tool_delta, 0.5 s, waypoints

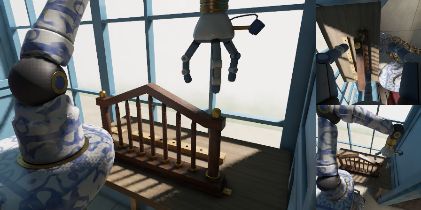R 123 123 501, 1 100 0, -91 1 -42, 105, tips 0 -60 147, 52 30 147, -53 31 146. Base. Camera 473, -1 34 94, 100 4 0

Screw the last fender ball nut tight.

R503503495499500500501t500500500i500500500m500500500 B500500500
